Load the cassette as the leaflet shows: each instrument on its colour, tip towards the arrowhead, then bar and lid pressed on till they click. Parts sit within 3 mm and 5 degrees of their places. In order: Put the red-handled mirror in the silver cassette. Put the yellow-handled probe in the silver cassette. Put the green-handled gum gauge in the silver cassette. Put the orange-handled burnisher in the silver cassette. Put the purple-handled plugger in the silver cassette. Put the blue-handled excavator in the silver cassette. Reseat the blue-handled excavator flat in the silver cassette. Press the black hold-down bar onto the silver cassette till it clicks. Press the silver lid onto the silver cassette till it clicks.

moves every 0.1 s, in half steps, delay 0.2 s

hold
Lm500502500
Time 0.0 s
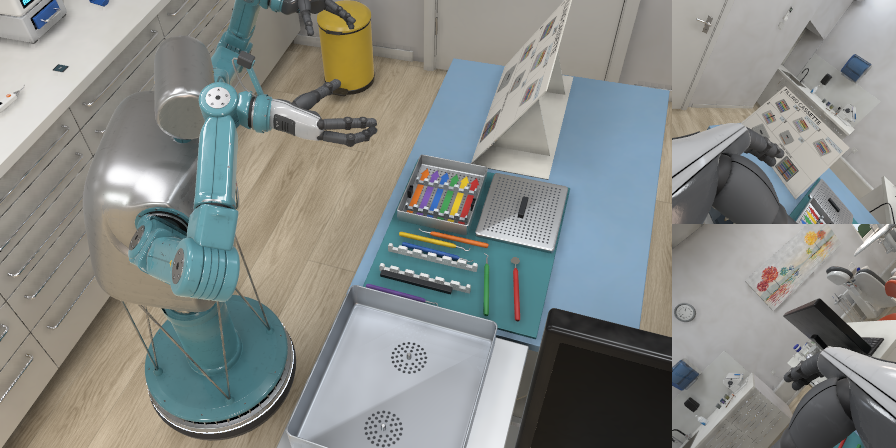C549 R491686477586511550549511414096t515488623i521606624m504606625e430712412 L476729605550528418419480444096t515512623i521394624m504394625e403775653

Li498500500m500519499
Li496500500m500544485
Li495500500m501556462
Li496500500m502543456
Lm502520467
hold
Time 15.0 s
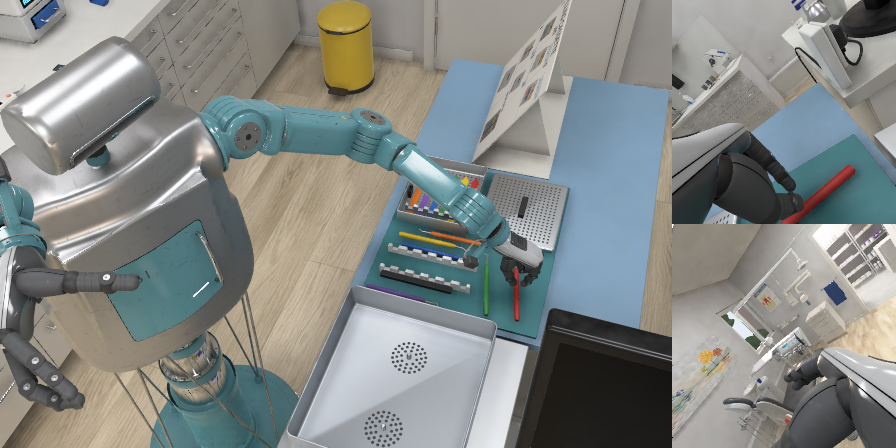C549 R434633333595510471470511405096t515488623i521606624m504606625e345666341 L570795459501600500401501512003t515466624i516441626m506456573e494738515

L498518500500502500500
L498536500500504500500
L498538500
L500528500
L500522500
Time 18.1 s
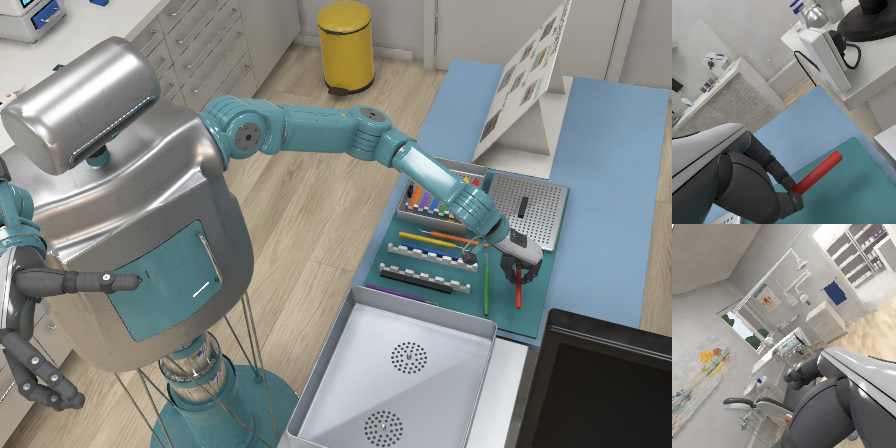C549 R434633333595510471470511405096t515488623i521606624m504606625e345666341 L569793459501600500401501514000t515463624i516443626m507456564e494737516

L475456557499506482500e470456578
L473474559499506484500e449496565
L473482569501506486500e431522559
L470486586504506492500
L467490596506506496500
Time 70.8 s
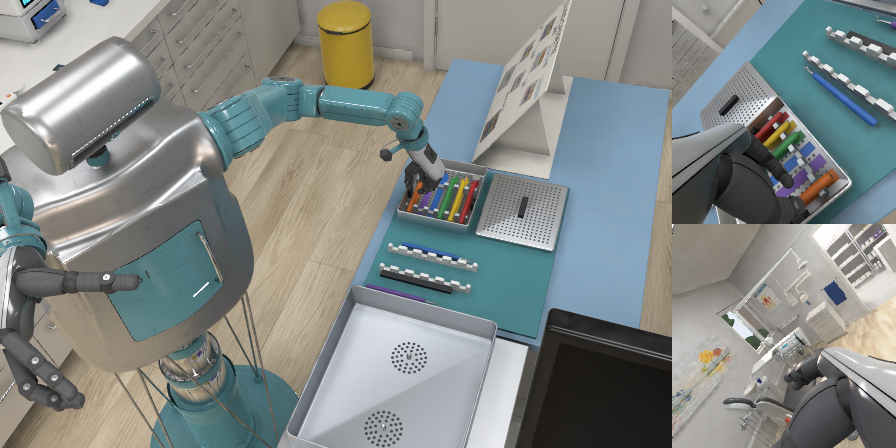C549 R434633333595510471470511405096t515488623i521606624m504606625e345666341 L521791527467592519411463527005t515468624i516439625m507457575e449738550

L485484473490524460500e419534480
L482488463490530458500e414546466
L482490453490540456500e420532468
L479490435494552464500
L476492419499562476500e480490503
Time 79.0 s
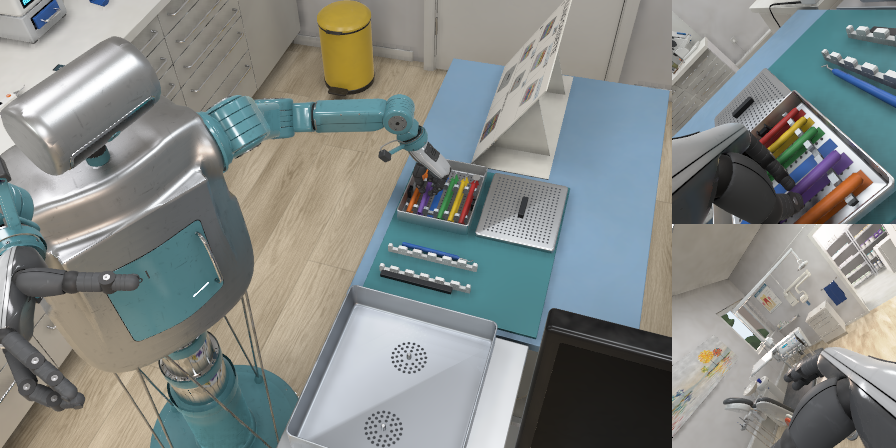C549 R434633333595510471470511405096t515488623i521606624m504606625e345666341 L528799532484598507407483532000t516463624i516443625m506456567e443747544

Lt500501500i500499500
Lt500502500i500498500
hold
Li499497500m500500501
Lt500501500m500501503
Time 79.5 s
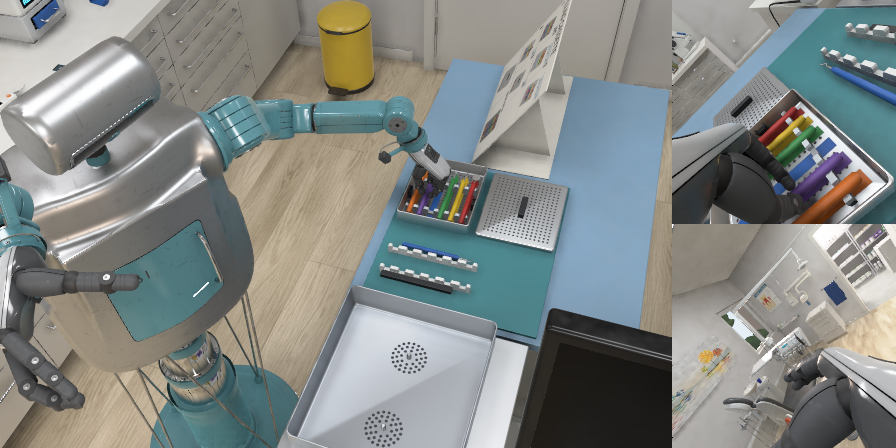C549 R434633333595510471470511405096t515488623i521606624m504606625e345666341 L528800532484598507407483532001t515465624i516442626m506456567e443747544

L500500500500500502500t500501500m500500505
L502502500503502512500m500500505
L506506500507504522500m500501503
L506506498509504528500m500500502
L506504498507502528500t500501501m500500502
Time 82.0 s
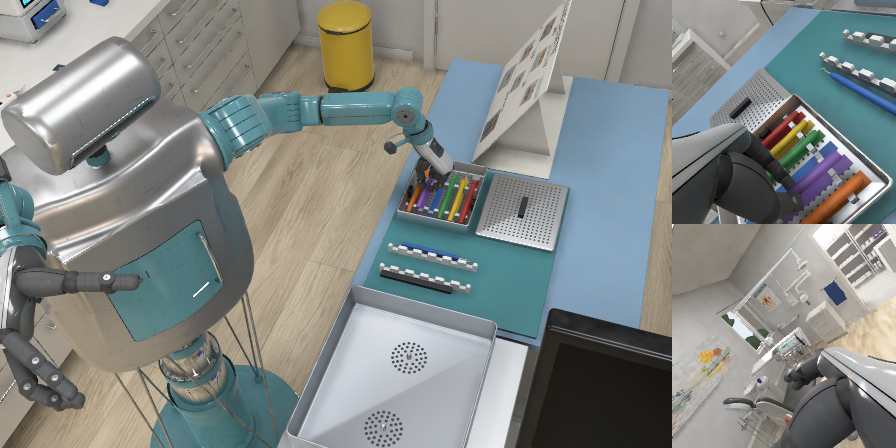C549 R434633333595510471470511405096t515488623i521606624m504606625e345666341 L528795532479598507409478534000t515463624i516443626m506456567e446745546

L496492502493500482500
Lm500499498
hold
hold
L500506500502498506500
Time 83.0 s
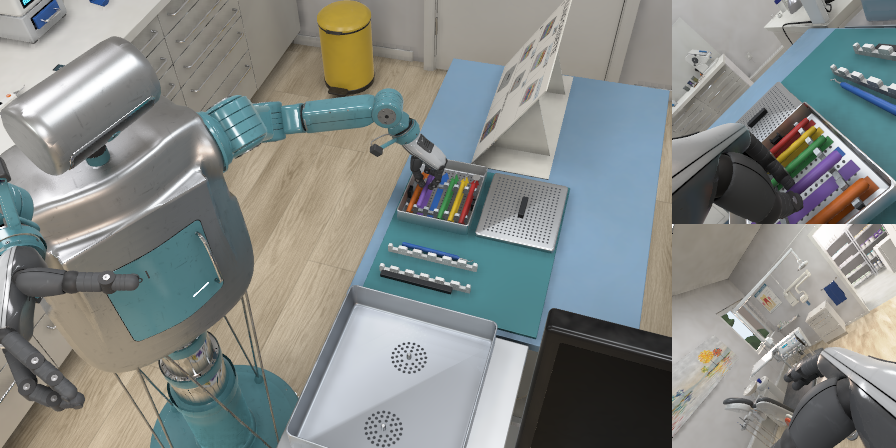C549 R434633333595510471470511405096t515488623i521606624m504606625e345666341 L528795532494600503406494532000t515463624i516443626m507455563e437749543

L498518500
L500514500
hold
L500504500t501492497i501509497
Lt500497499i500503499
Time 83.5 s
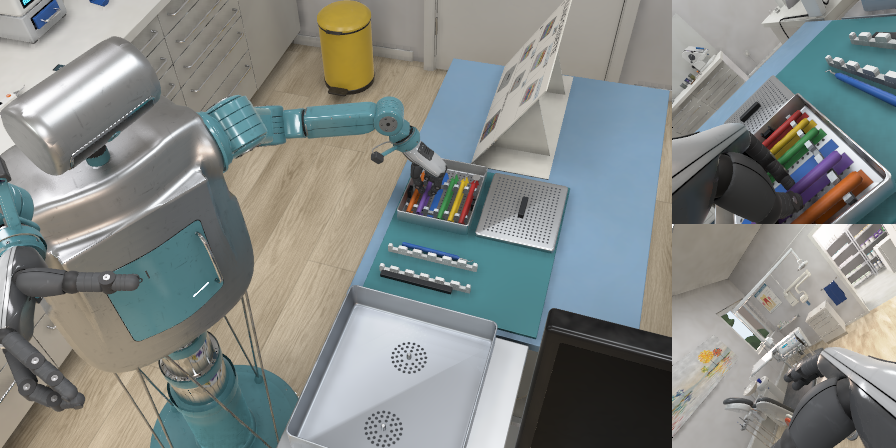C549 R434633333595510471470511405096t515488623i521606624m504606625e345666341 L528800532494600503406493532000t515463624i516443626m507455563e437750542

L502500500t500501500i500499500
Lt500501500i500498500
Lt500502500i500498500
Lt500502500i500498500
Li499498500
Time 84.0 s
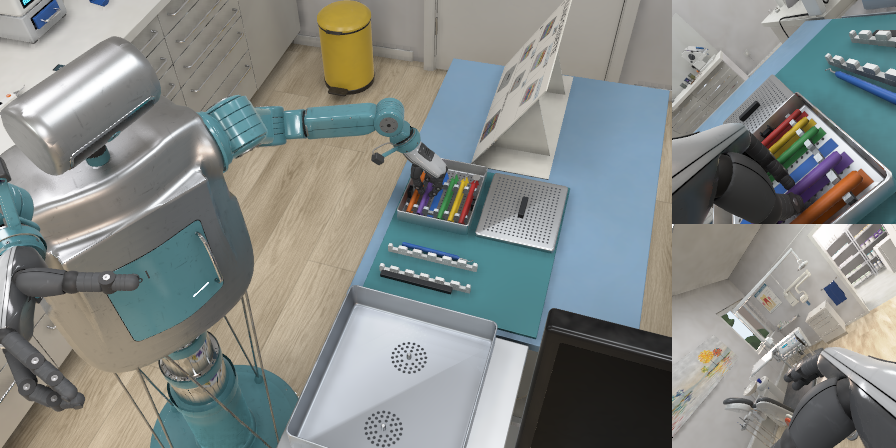C549 R434633333595510471470511405096t515488623i521606624m504606625e345666341 L528800532494600503406493532002t515465625i516441626m507455563e438750542

Li500498500m500500502
Li500499500m500501507
Lm500500506
L500498500m500503506
L500492500m500502504
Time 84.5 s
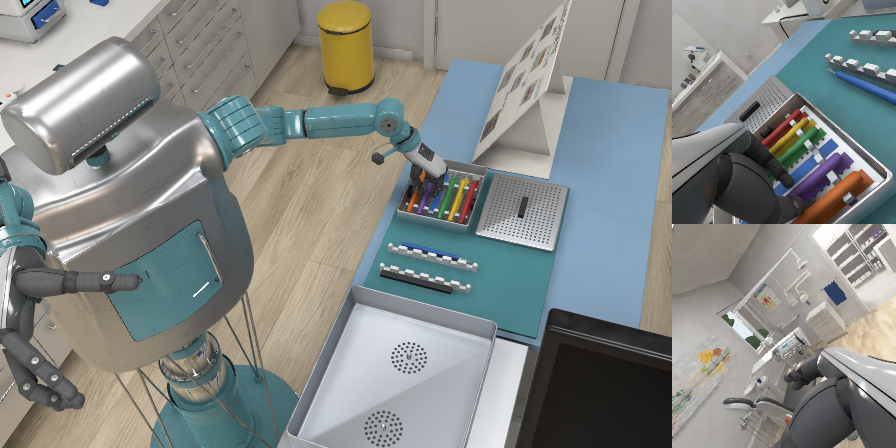C549 R434633333595510471470511405096t515488623i521606624m504606625e345666341 L528800532494600503406493532005t515467624i516438626m507456565e438750542

L500486500m500501504
L500480500
L500472500
L500464500m500499502
L500462500
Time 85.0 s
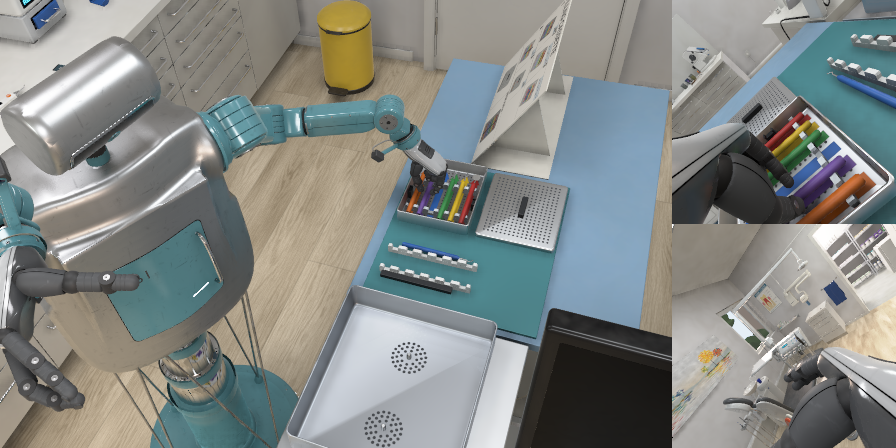C549 R434633333595510471470511405096t515488623i521606624m504606625e345666341 L528797532494600503406493532004t515467624i516438626m507458572e438749543

L500474498
L500490500
hold
hold
L498488490503512488500t501497500i500503500
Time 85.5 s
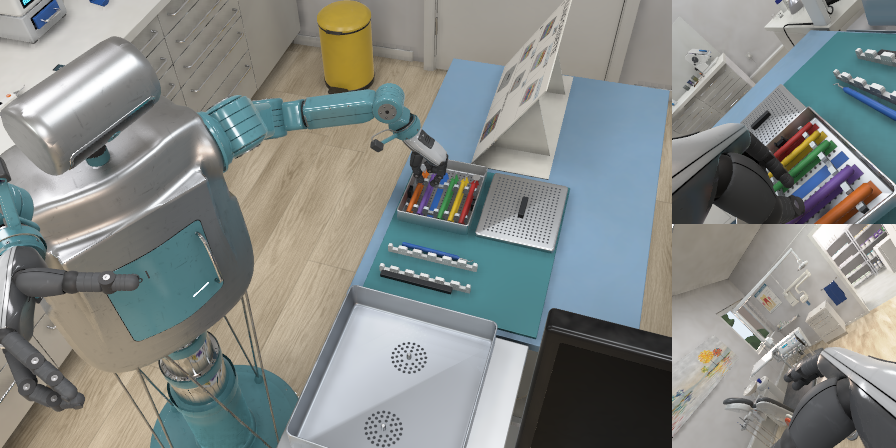C549 R434633333595510471470511405096t515488623i521606624m504606625e345666341 L528790532494600503406493532005t515467624i516438626m507457574e438747544

L493476478507524474500t500495500i500505500
L491478470510534467500t501498499i500502499
L490484462512544469500t501494498i501506498m500500499
L490488452515556477500t500499500i500502500m499500500e482494503
L491492444515566485500t500495499i501505499m500500499e507484512
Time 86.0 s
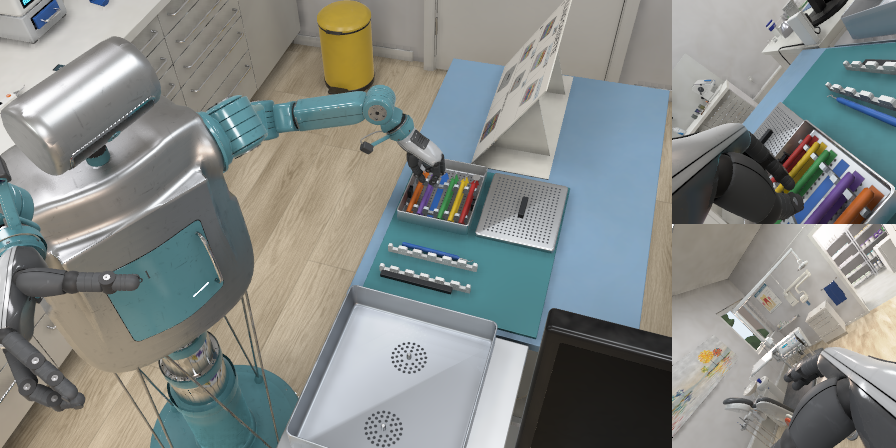C549 R434633333595510471470511405096t515488623i521606624m504606625e345666341 L528787528510599508412505546000t515463624i516442626m507457574e432748544

L493494440514570495500t500493498i501507498m500500497e533474520
L493498440514572503500t500501501i500499501m500500501
L493502440514572507500t500501500i500500501m500500501
L493506440512572507500t500501500i500501500m500500499
L493510444506568510500t500502500i500499500m500500501
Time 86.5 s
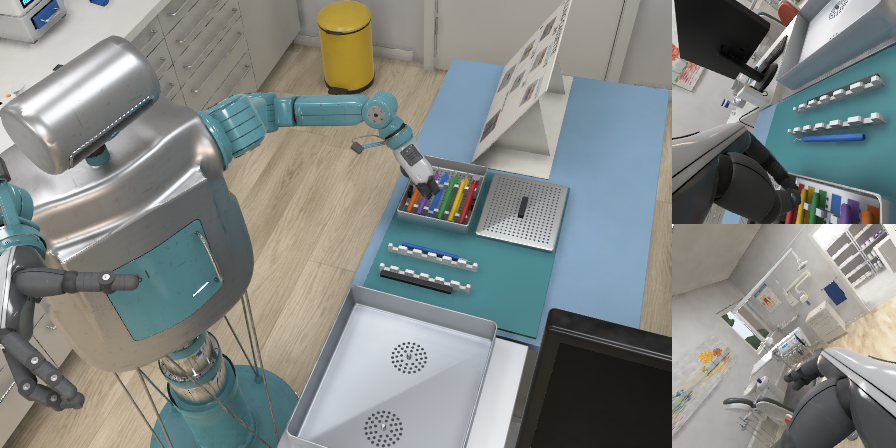C549 R434633333595510471470511405096t515488623i521606624m504606625e345666341 L526784514527596509454504589000t515459623i517447624m506456572e436743547

L496512450501562514500t500502501
L498512462493550520500
L501512472487540523500
L503514478483532523500
L503514484483524521500
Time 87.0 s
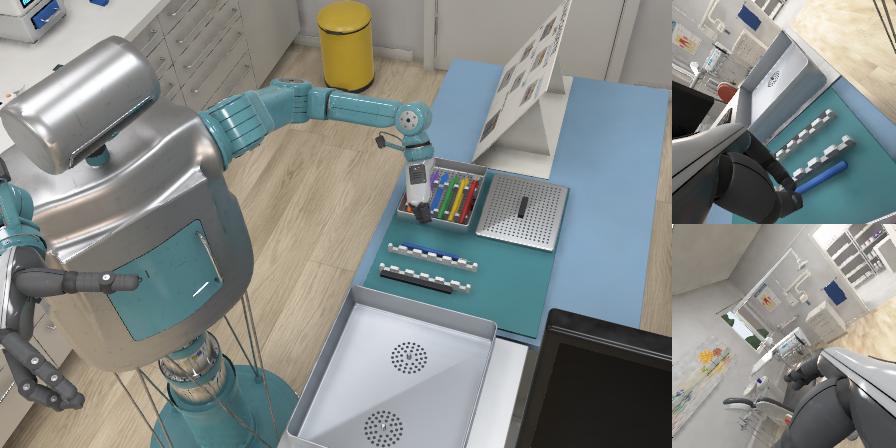C549 R434633333595510471470511405096t515488623i521606624m504606625e345666341 L524787500518598498512500599000t515462624i516445625m506457574e455738548

L501514488483520519500
L502516490483516519500
L502522492485514517500
L502526494487510513500
L502518496492506506500
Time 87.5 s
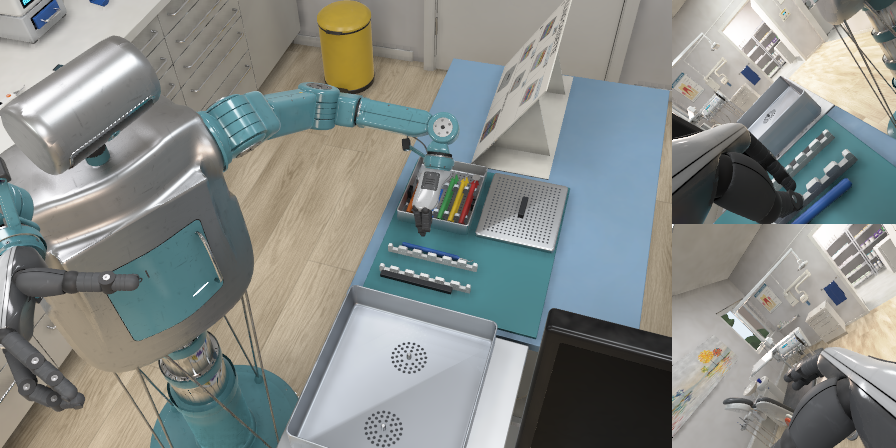C549 R434633333595510471470511405096t515488623i521606624m504606625e345666341 L524791495497598480532520592000t515462624i516444625m506457575e470738541

hold
hold
hold
L506506500
L512514499
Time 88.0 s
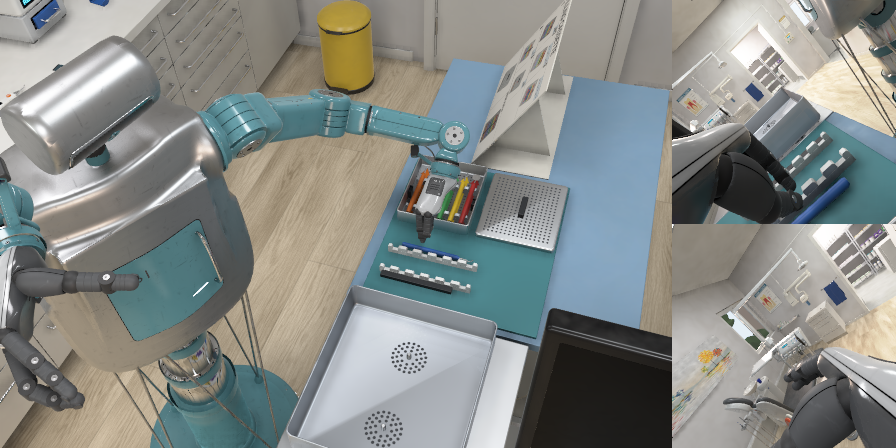C549 R434633333595510471470511405096t515488623i521606624m504606625e345666341 L524794493490596474536528589000t515462624i516444625m506457575e474740537

L510522500
L504528500
L500528500
L500526500
L500520498
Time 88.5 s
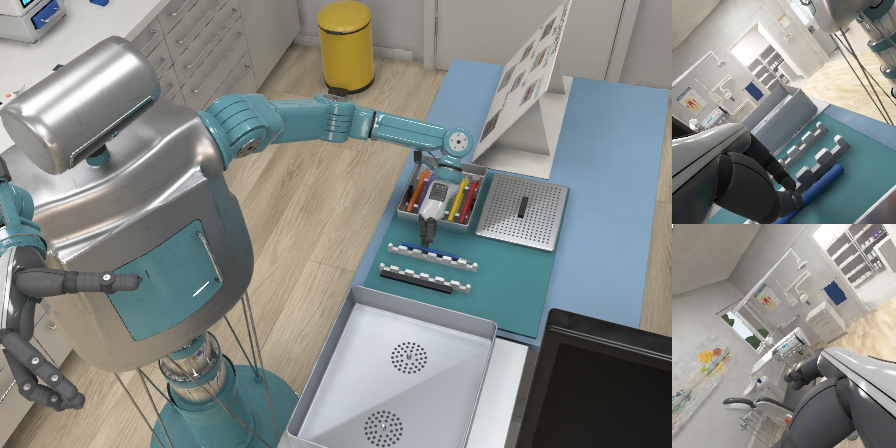C549 R434633333595510471470511405096t515488623i521606624m504606625e345666341 L525800493490596474536528589000t515462624i516444625m506457575e476741535

L498514498
L488508505
L479506513
L471504521
L465502528
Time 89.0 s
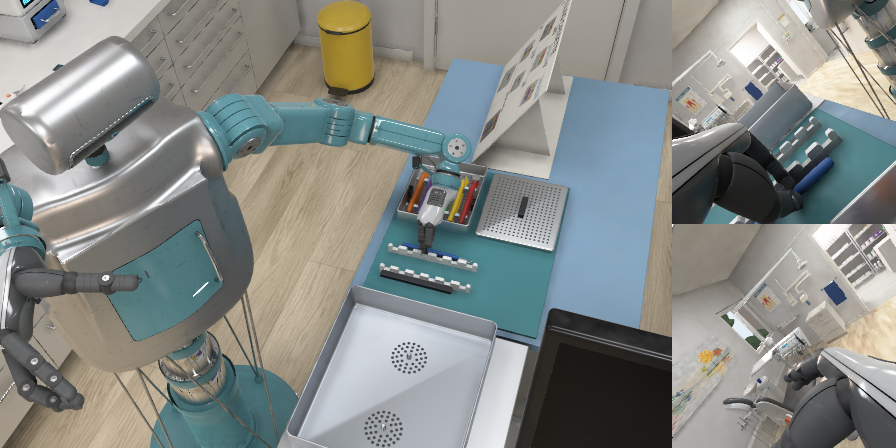C549 R434633332595510471470511405096t515488623i521606624m504606625e345666341 L524803493490596474536528589000t515462624i516442626m506457575e476743533

L463502528i500503499e469492528
L465504526
L467504522
L471502515i500503499
L482500509t502501500
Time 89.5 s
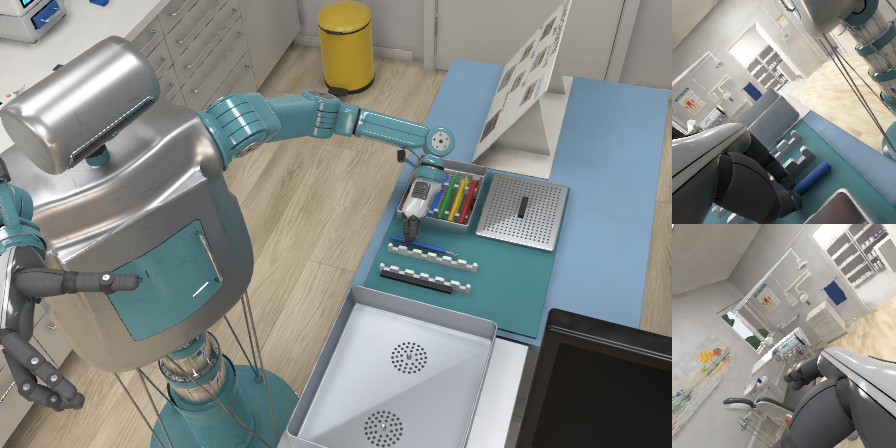C549 R434633333595510471470511405096t515488623i521606624m504606625e345666341 L516803500490596474536527589000t514462624i516443626m506457575e468742540

L494498504i500504499
L500494502t502500500
L502488500t502503500i500499500
L506482494508500498500t501505500i499495500
L511480487518500493500t499504500i499493501
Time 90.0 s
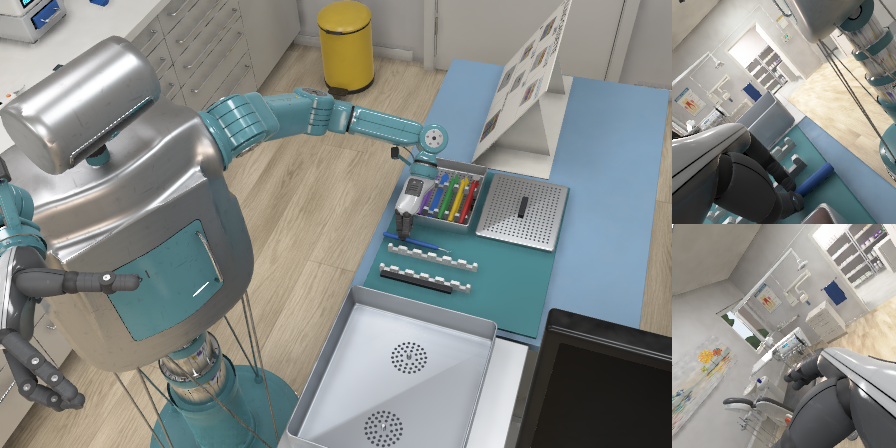C549 R434633333595510471470511405096t515488623i521606624m504606625e345666341 L513802501490596475536527589000t516464625i516446625m506457575e464741542

L513478485522500491500
L513478485522500491500
L513480483522500491500i500499500
L511482483520500491500
L508488492512500495500
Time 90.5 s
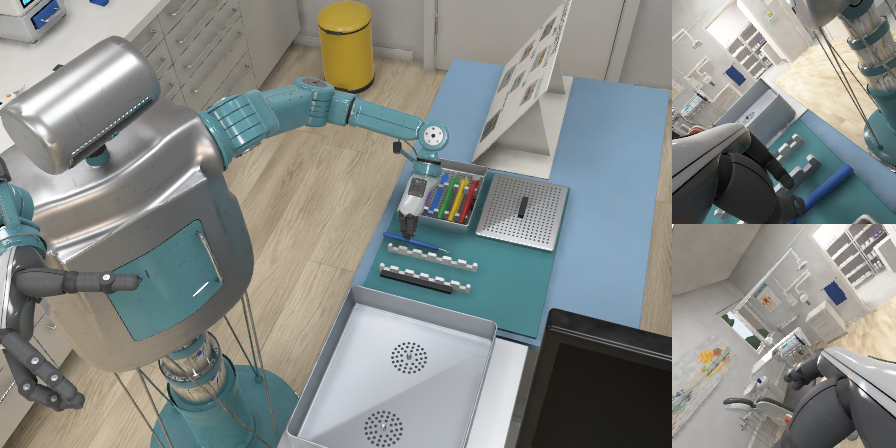C549 R434633333595510471470511405096t515488623i521606624m504606625e345666341 L516797499496600491537510592005t515468625i515439626m506457575e465737544

L502496498
hold
hold
L502506504500504500500t500502500i500498500
L504512508
L502520506500504500500
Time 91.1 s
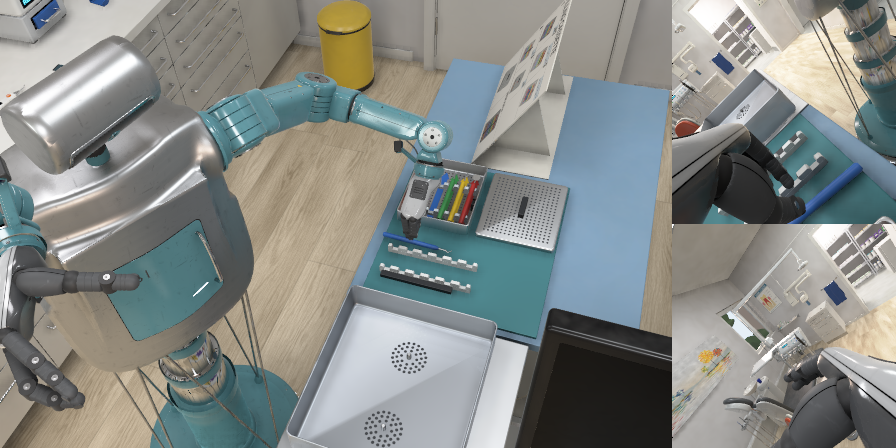C549 R434633333595510471470511405096t515488623i521606624m504606625e345666341 L517795497499600498537502593005t515468625i516439626m506457575e467734545

L500526502
L500526500
L500526500
L500522500
L500516500
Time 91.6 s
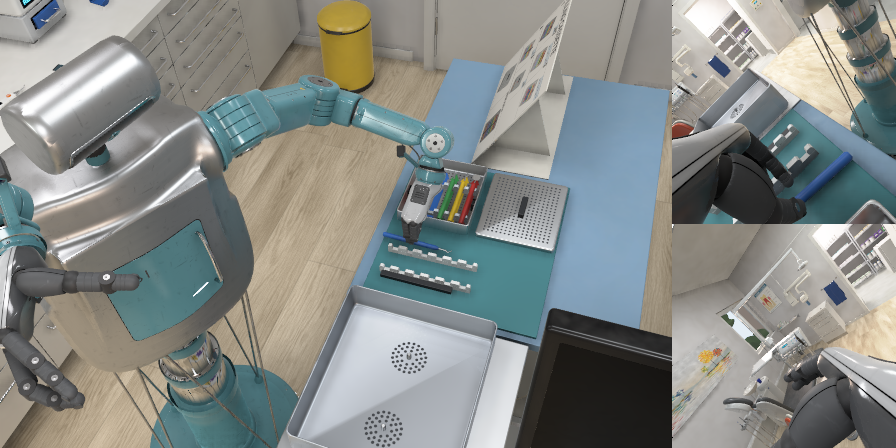C549 R434633333595510471470511405096t515488623i521606624m504606625e345666341 L518800498499600498540502592008t515470625i516438626m506457575e468736544

L500508500
hold
Lt500496500i500503500
Lt500494500i500505500
Li500505500
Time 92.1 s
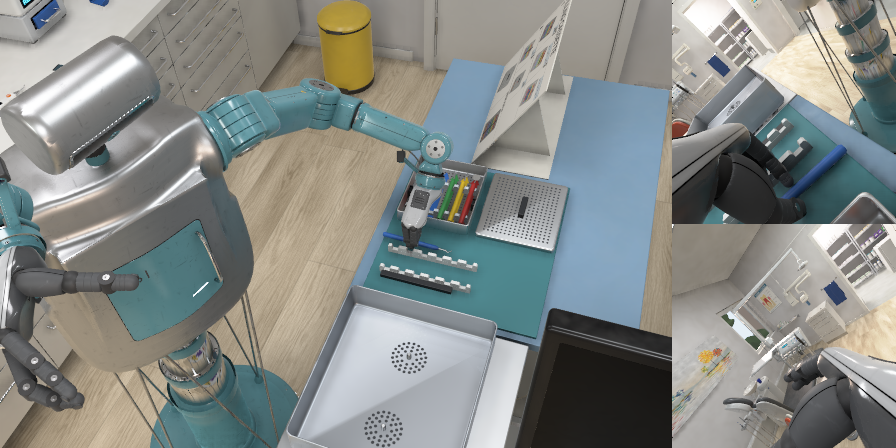C549 R434633333595510471470511405096t515488623i521606624m504606625e345666341 L518804498499600499540502592008t515470624i516438626m506457575e468737543

Lt500493500i501506500
Lt500493499i501506500
Lt500492499
Lt500494498i500504498
Lt501491497i501508497m500500498
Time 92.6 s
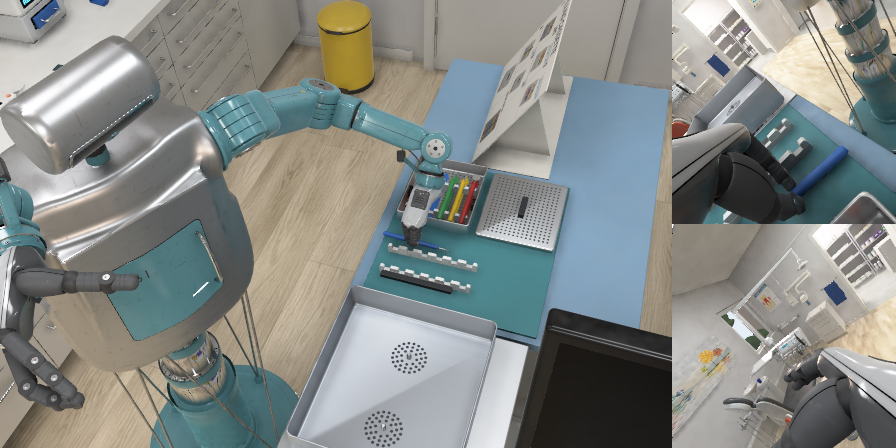C549 R434633333595510471470511405096t515488623i521606624m504606625e345666341 L518804499499600499540501592001t515465625i516443627m506457575e468737543

Lt501488496i502512495m500500497
Lt501490497i502509497m500500497
Lt500492497i501508497m500500497
L500498500m500500497
L500492500t501492498m500500497
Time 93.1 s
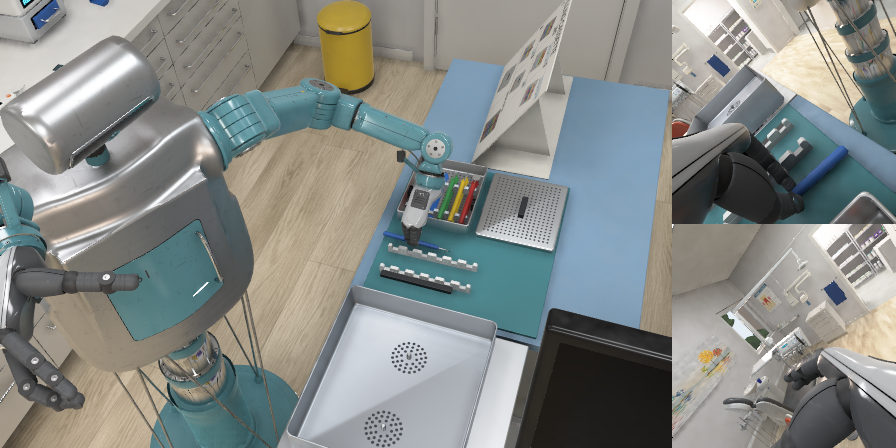C549 R434633333595510471470511405096t515488623i521606624m504606625e345666341 L518804499499600499540502592000t515465625i516444626m506456572e468737543

L500480500e500488508
L500468500i501507498m500500498e499482512
L500456500
L500450498
L500466500
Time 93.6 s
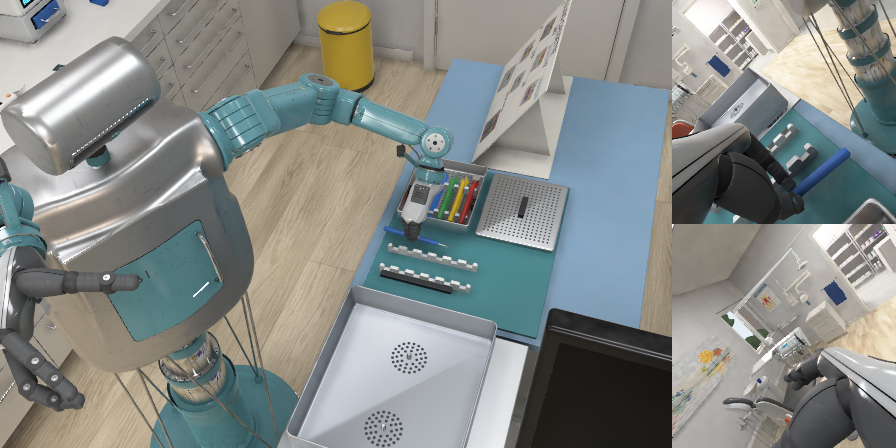C549 R434633333595510471470511405096t515488623i521606624m504606625e345666341 L518798499499600499540502592000t515465625i516444626m506456568e468735544

L500488500
hold
L500500500
L500496502500498498500
L502480508502488490500
L505462514505478482500
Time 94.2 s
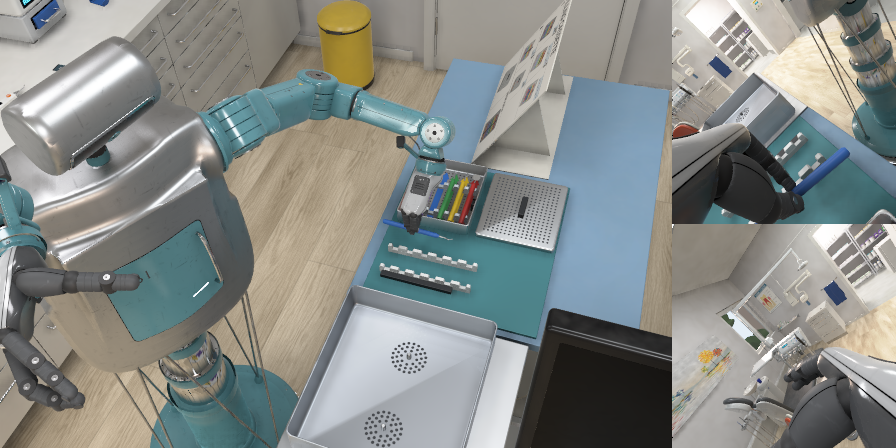C549 R434633333595510471470511405096t515488623i521606624m504606625e345666341 L518793498499600498540502592000t515464625i516444626m506456568e468733546

L507460524505466474500e431514519
L509470530503456470500e416534510
L514478537499446474500e416536502
L520482543495438478500
L524488547491434484500
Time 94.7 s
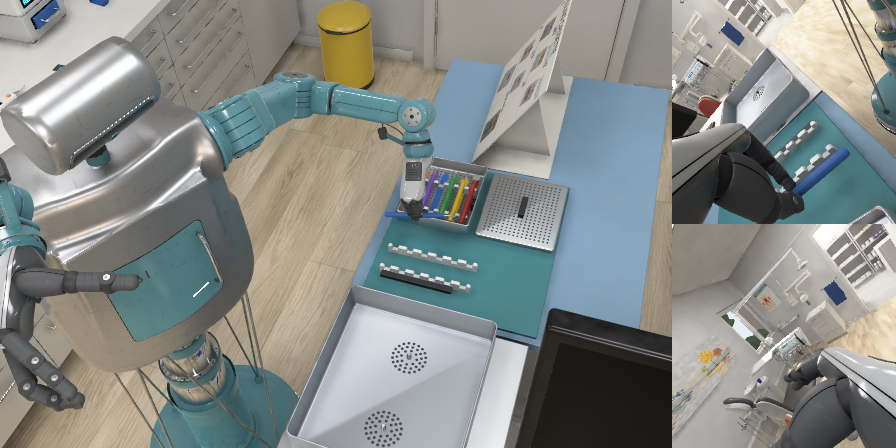C549 R434633333595510471470511405096t515488623i521606624m504606625e345666341 L520785503517598503516494599000t515464625i516444626m506456568e454736549

L524494549488432491500
L524498549486432493500
L524502549486432493500
L524506549486434495500
L524510545486438499500
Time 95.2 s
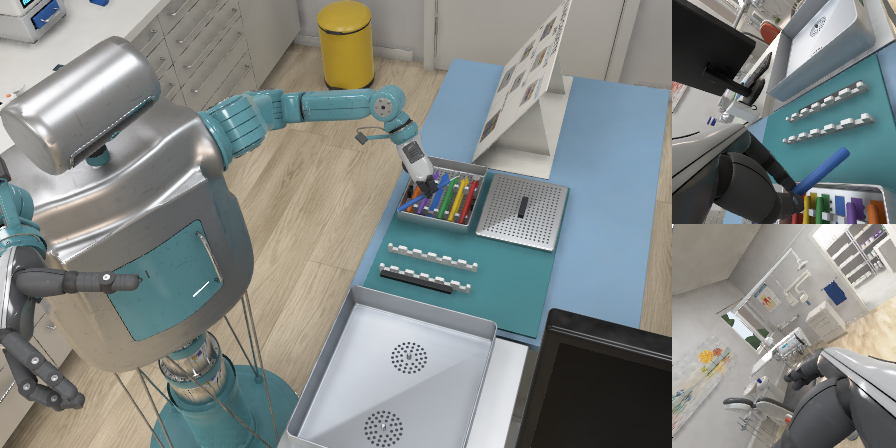C549 R434633333595510471470511405096t515488623i521606624m504606625e345666341 L527782516526596509456503590000t515464625i516444626m506456568e437744547

L522512539486446509500
L520514531487456519500
L517514525489466523500
L515514519491472522500
L511514515493478522500
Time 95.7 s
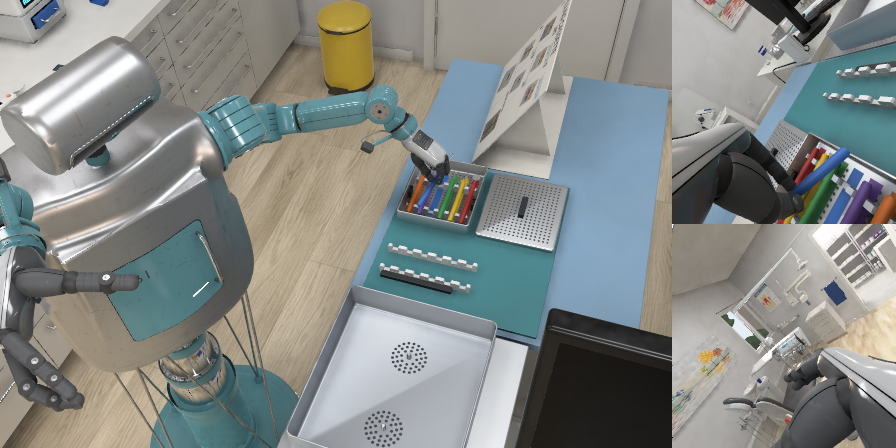C549 R434633333595510471470511405096t515488623i521606624m504606625e345666341 L532785527516598508416509554000t515464625i516444626m506456568e436749543

L509516514495482522500
L508520510495486520500
L506524508497490518500
L504516506498494510500
hold
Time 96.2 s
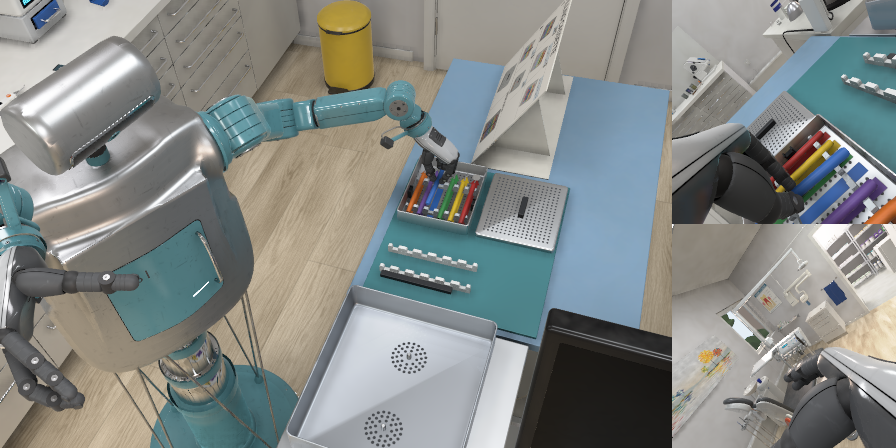C549 R434633333595510471470511405096t515488623i521606624m504606625e345666341 L535789531494600503407493535000t515464625i516444626m506456568e445747544

hold
hold
L498518498
L498534498502500500500
L498534498
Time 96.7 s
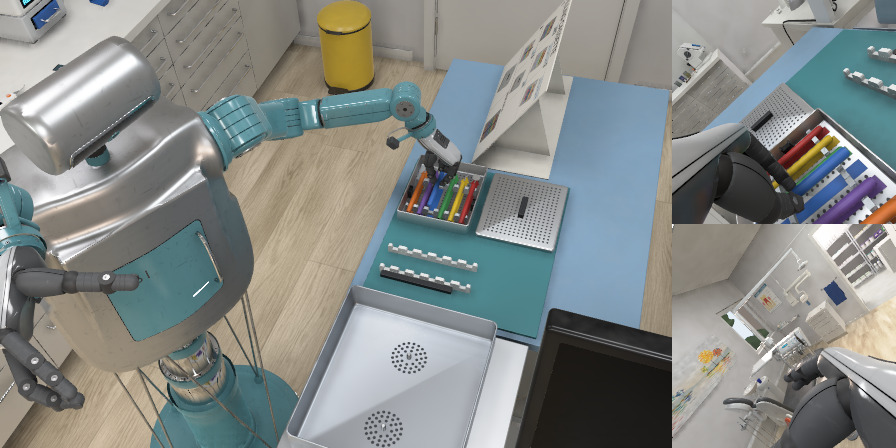C549 R434633333595510471470511405096t515488623i521606624m504606625e345666341 L535792532490599502406490533000t515464625i516444626m506456568e447747543

L500526498
L500520500
L500514500
L500508500
Lt501494498i501506498
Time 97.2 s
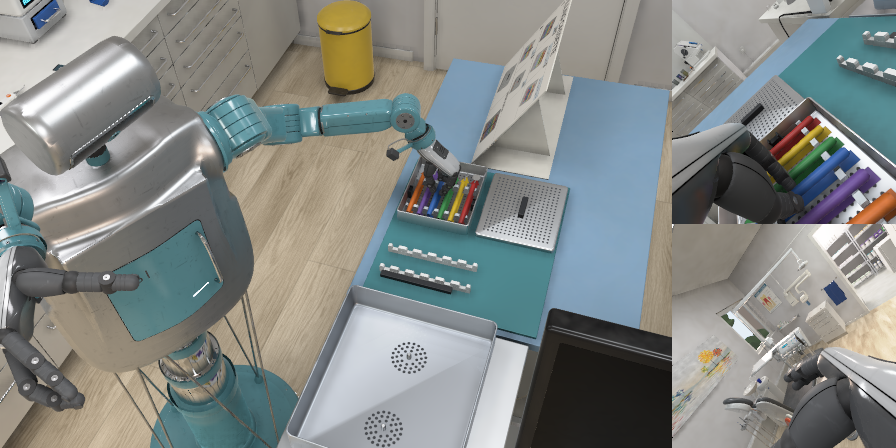C549 R434633333595510471470511405096t515488623i521606624m504606625e345666341 L535799532489599503406489533000t515464625i516444626m506456568e447749542

Lt500498499i500502499
L498500500t500501500i500499500
Lt500501500
Lt500502500i500498500
Lt500502500i499498500
Lt500504500i499495500m500500501
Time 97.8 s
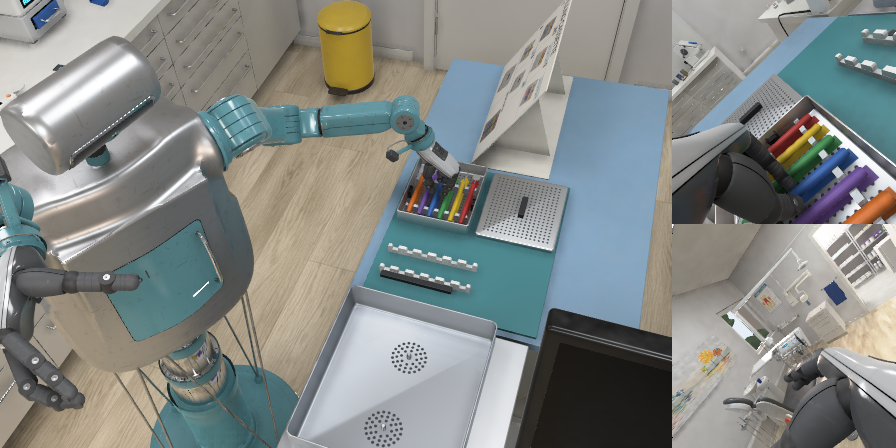C549 R434633333595510471470511405096t515488623i521606624m504606625e345666341 L534800532489599503406489533002t515466625i516443626m506456568e446750541

Lt500502500i499496500m500500502
hold
Lt501500500i500498500m500500502
Lm500500502
Lt501499500i500498500m500500502
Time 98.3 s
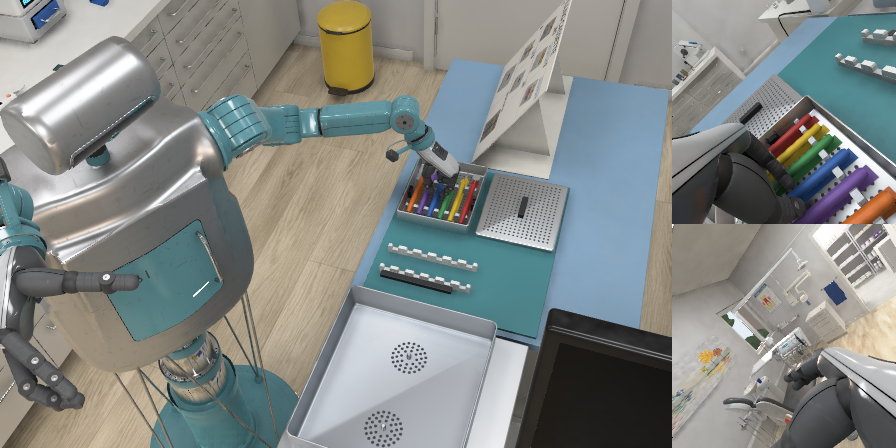C549 R434633333595510471470511405096t515488623i521606624m504606625e345666341 L534800532489599503406489533005t515468625i516440625m507456569e446750541

L500498500m500500502
L500492500i500497500m500500502
L500486500i499497500m500500502
L500480500i500499500
L500472500i500501500m500500501
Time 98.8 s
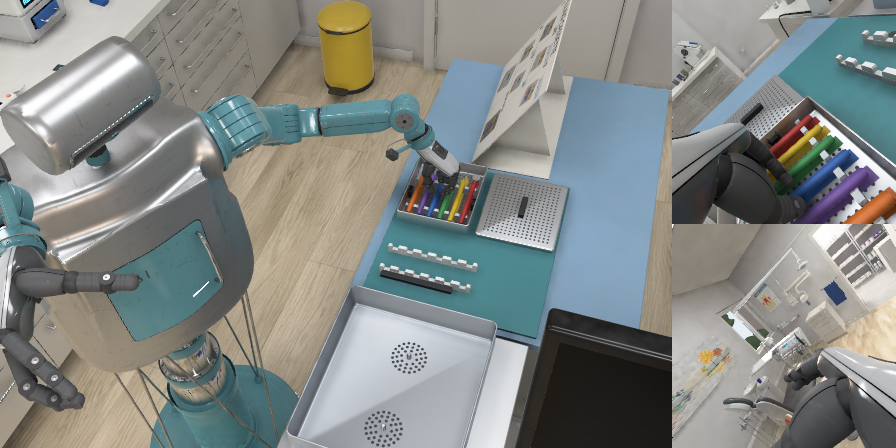C549 R434633333595510471470511405096t515488623i521606624m504606625e345666341 L534799532490599503406489533005t516467625i516438625m507456573e446749542

L500464500
L500460500
L502474500
L500490500
hold
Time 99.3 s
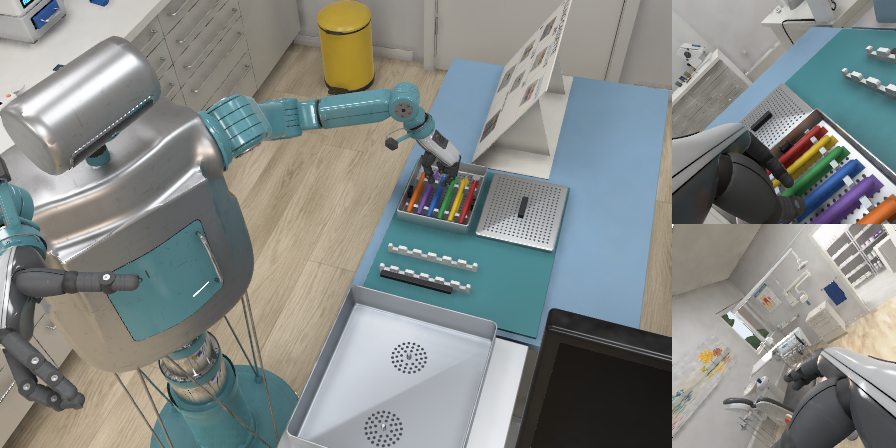C549 R434633333595510471470511405096t515488623i521606624m504606625e345666341 L535790532490599503406489533005t516467625i516438625m507456574e447747544

hold
L492492490503512488500t500496499i500502500
L483482481507526478500t499495499i500504500
L473482473509538472500
L468486466509548472500t500499500
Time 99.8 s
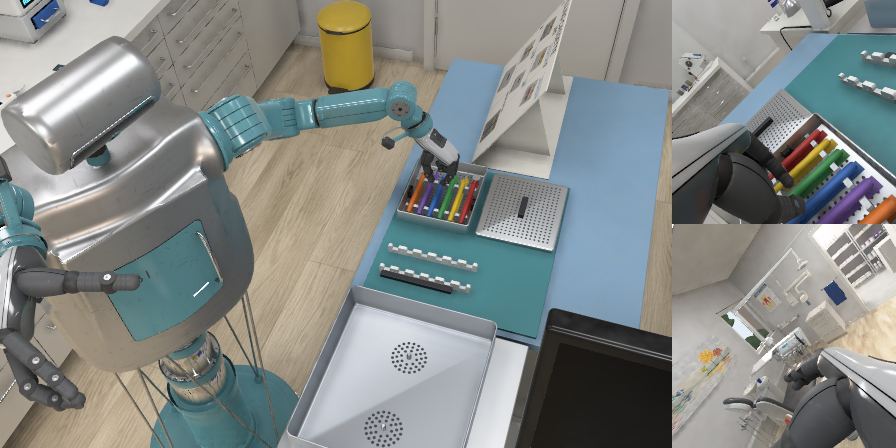C549 R434633333595511471470511405096t515488623i521606624m504606625e345666341 L534789530495600505408494539003t516466624i516439625m507456574e445747544

L464490460511558475500t501497499i501503499
L462492454513564479500t500500501i500501500
L460494452513568487500t500499500i500501500
L460496452514568497500t500496499i500504499m500500498
L461496450514570505500t500499500i500501500m500500501
